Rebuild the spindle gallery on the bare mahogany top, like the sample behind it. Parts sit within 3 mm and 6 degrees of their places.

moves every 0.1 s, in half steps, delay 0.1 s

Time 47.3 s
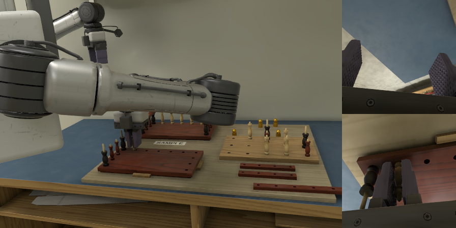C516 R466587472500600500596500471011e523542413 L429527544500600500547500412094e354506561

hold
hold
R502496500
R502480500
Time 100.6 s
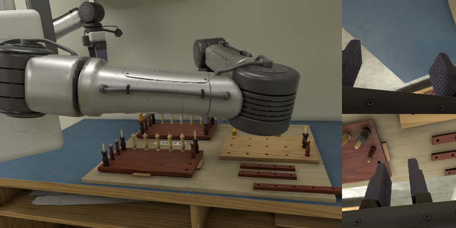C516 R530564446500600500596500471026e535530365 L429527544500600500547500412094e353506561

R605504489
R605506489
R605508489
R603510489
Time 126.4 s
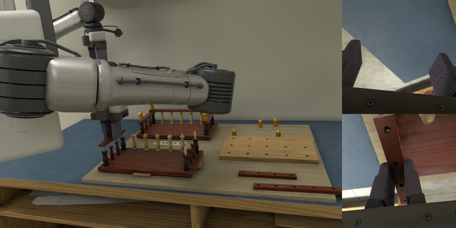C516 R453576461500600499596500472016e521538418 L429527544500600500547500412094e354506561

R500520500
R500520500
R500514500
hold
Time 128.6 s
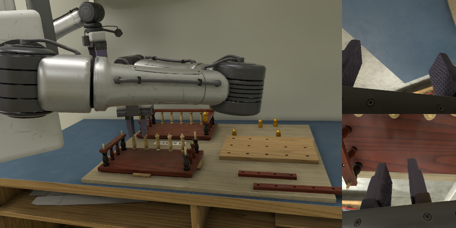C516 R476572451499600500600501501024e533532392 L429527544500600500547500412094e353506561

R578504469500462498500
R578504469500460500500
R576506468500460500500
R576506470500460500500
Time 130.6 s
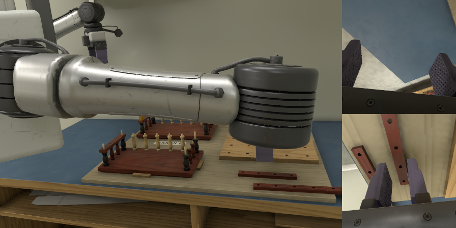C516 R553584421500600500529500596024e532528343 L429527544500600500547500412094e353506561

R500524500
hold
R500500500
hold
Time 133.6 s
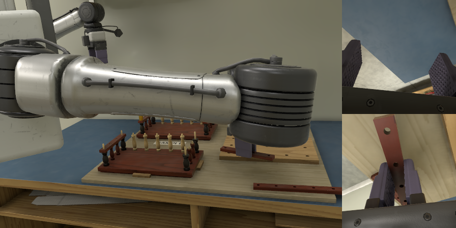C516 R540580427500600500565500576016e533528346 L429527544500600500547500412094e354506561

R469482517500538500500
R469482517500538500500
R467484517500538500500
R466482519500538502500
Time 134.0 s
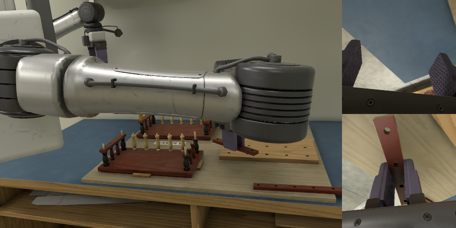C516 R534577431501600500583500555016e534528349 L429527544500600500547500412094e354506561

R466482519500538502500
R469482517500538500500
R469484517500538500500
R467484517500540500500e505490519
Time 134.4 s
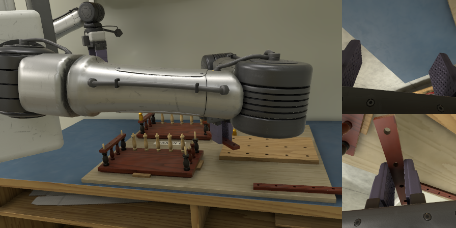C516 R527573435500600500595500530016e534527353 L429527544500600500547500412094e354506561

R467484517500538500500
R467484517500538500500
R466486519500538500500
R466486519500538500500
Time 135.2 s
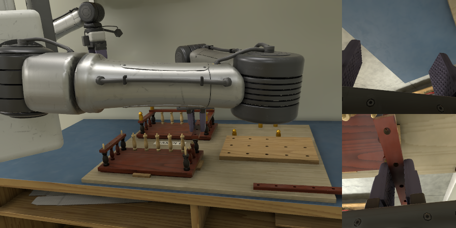C516 R512567442501600500597499477016e536526365 L429527544500600500547500412094e353506561

R474522512500512502500
R491530505
R500522500
R502508500
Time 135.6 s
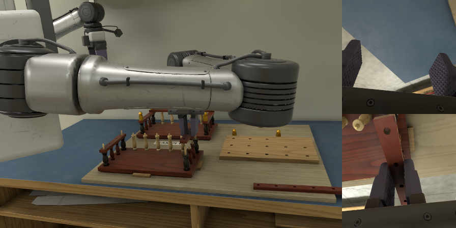C516 R508572444500600500596500471016e536529367 L429527544500600500547500412094e354506561

hold
hold
R500504500
R500508500
R500512500
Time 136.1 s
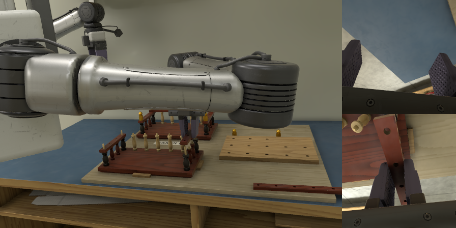C516 R509573444500600500596500472016e536529367 L429527544500600500547500412094e353506561

R500514500
R500516500
R500516500
R500516500
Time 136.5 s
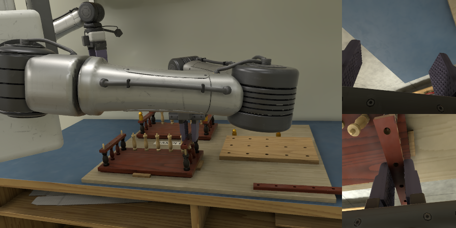C516 R509576444500600500596500472016e535531367 L429527544500600500547500412094e353506561

R500516500
R500518500
R500518500
R500512500
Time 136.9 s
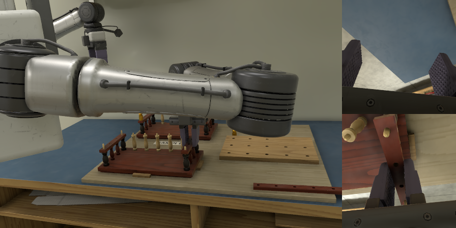C516 R509579444500600500596500472016e535533367 L429527544500600500547500412094e353506561

hold
hold
R500504500500500500510
R500504500500500500508
hold
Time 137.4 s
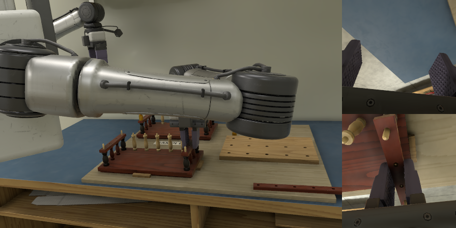C516 R509580444500600500596500472019e535533367 L429527544500600500547500412094e353506561

hold
hold
hold
R500490500
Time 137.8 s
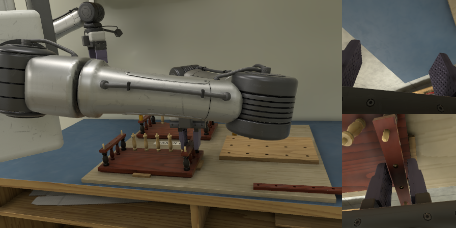C516 R509580444500600500596500472024e535534367 L429527544500600500547500412094e353506561

R500472500e504478501
R507462497
R516464489500498498500
R532474477500490498500
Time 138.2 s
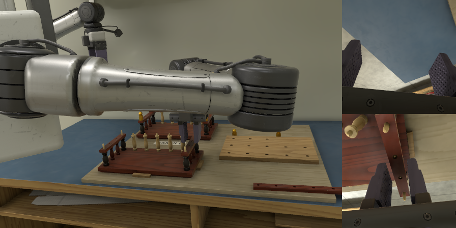C516 R510574443500600500596500472024e536529366 L429527544500600500547500412094e354506561

R548486466500476500500
R555494463500468502500
R553500464500464500500
R548502468500462500500
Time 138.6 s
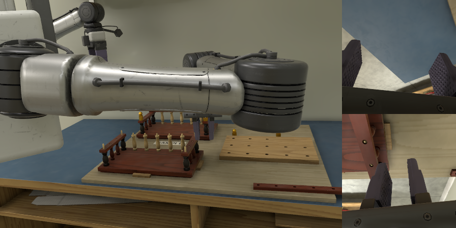C516 R521572436500600500600500492024e535527356 L429527544500600500547500412094e354506561

R546504469500462500500
R546504469500462500500
R548506470500462500500
R546506469500462500500
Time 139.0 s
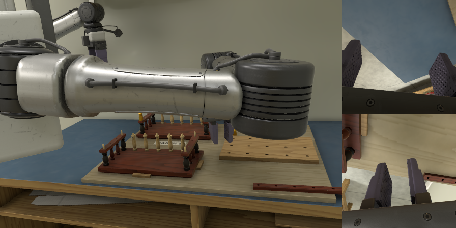C516 R530573430500600500598500520024e533527348 L429527544500600500547500412094e354506561

R546506469500462500500
R546508469500462498500
R548508470500462498500e492490472
R546508469500462500500
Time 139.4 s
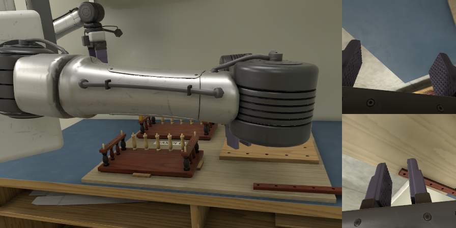C516 R540575423500600500589500546024e532526342 L429527544500600500547500412094e354506561

R546506469500462500500
R546508469500462500500
R546508469500462500500
R546508469500462500500
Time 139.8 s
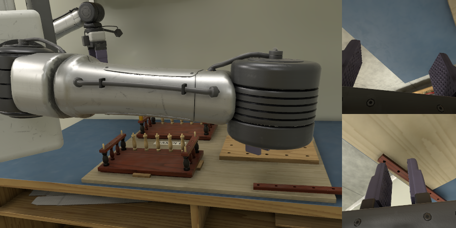C516 R550576417500600500573500568024e530525337 L429527544500600500547500412094e353506561

R546508469500462498500
R546510469500462498500
R546510469500462500500
R546512469498462500500
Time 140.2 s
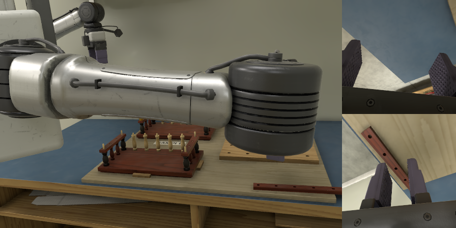C516 R559578410500600500552500586024e529526335 L429527544500600500547500412094e353506561

R546512469500462500500
R548518466500464500500
R553526462500470500500
R546532469500480498500
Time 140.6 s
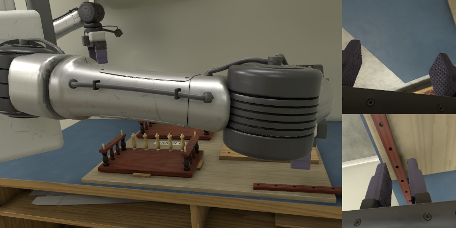C516 R570582403499600500528500596024e528527333 L429527544500600500547500412094e353506561

R525534484
R507526495
R500514500
Re502496502
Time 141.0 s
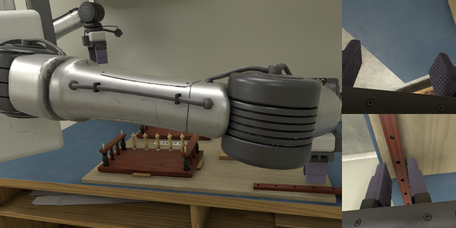C516 R573587401500600500525500597024e528529333 L429527544500600500547500412094e353506561

hold
hold
R500500502
hold
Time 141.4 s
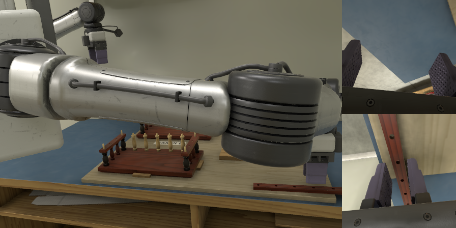C516 R573587401500600500525500597024e528528334 L429527544500600500547500412094e353506561

R500502500
R500516498
R498530498
R498534500
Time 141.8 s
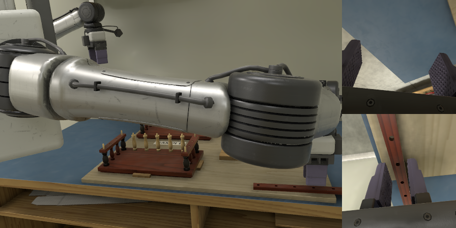C516 R573590401500600500525500597024e528530334 L429527544500600500547500412094e353506561

R498528500
R500516500
hold
hold
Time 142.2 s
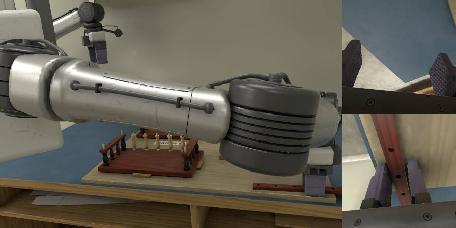C516 R573594401500600500525500597024e528531334 L429527544500600500547500412094e353506561

R500500500500500500475
hold
hold
hold
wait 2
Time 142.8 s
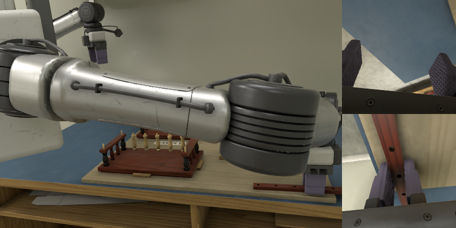C516 R573594401500600500525500597017e528531334 L429527544500600500547500412094e353506561

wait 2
R500486500
R495470503
R477456518
R455452537
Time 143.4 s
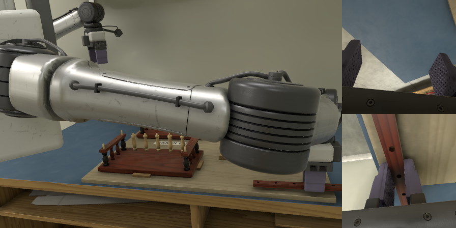C516 R572590401501600500525500597017e528530334 L429527544500600500547500412094e353506561

R436456552e507480509
R425462560e511482520
R420468564500502502500e512488526
R420470564
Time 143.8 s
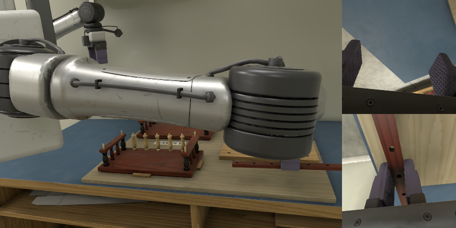C516 R558581412501600500525500597017e530526337 L429527544500600500547500412094e354506561

R420474566
R418476565
R418478565
R418480565500502500500
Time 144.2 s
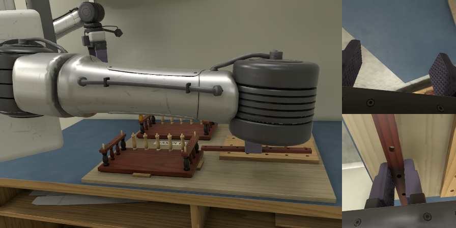C516 R541576426500600500526500597017e533526346 L429527544500600500547500412094e353506561

R418482567e515494565
R418482567e514490573
R418482565
R418482565
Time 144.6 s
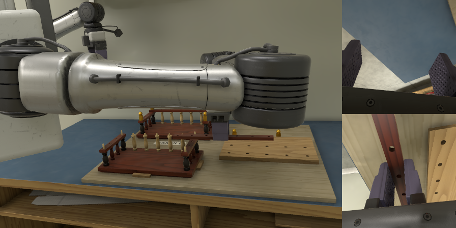C516 R524572440501600500527500596017e536525361 L429527544500600500547500412094e353506561

R418482565500502502500
R418484567
R418486567
R418488567
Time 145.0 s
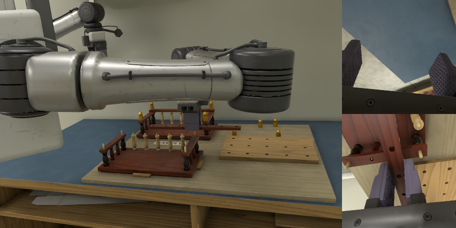C516 R507568453500600500528500596017e536525380 L429527544500600500547500412094e354506561

R418490565
R421494562500502500500e480496592
R437504550e482498572
R456514535e486504548
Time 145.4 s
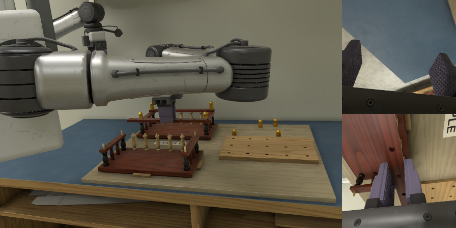C516 R490567467500600499529501596017e532524399 L429527544500600500547500412094e354506561

R479524517
R493528505
R500520500
hold
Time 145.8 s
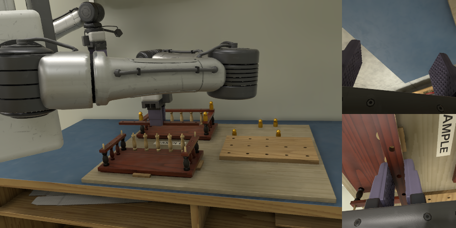C516 R486572470500600499529501596017e531527402 L429527544500600500547500412094e354506561

hold
hold
R497504483
R493508470
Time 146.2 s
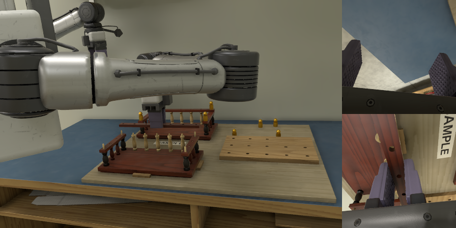C516 R486572469500600500529500596017e531527401 L429527544500600500547500412094e353506561

R494508477
R497504491500498500500
hold
hold
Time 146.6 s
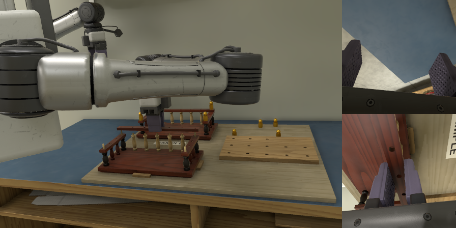C516 R485573466500600500528500596017e531528399 L429527544500600500547500412094e353506561

R500504500
R500508498500502500500
R500512500
R500514500
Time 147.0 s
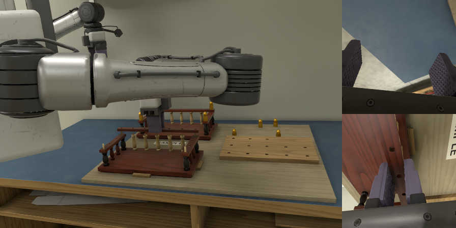C516 R485575466500600500529500596017e531529399 L429527544500600500547500412094e353506561

R500518500
R500518500
R500514500
hold
